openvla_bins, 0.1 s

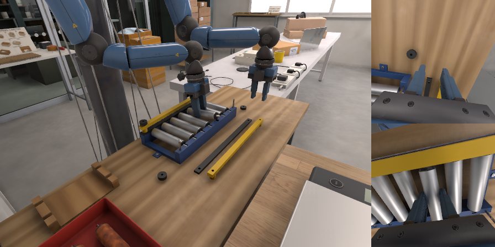R 57 -47 801, 15 89 43, 63 -42 65, 30. L 299 -112 836, 4 86 52, 78 30 -55, 34. Base. Camera 435, -4 -85 -52

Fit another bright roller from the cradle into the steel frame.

127 128 129 128 128 128 51 128 128 128 128 128 128 94 128 128 128
